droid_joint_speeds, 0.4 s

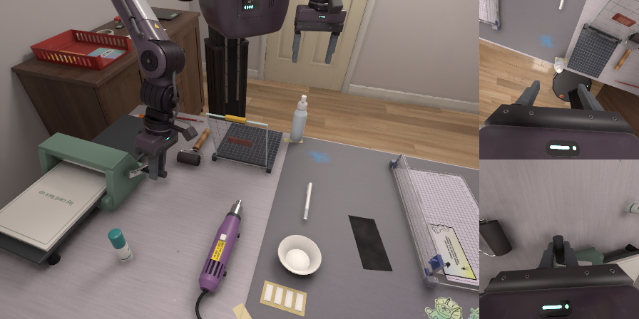R joints -46 127 9 101 -47 3 85, 452 -481 52, 9 -23 -97, 64 -73 24, 19. L joints 132 6 -113 94 -69 40 147, 448 -25 271, 0 0 -100, -50 -87 0, 77. Torso joints 689. Camera 995 -544 564, -64 36 -67, 47 88 2

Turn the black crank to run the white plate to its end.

[-0.34, 0.07, 0.10, -0.34, 0.17, 0.10, -0.08, 0.86, 0.00, 0.00, 0.00, -0.01, 0.00, 0.00, 0.00, 0.30, 0.000]
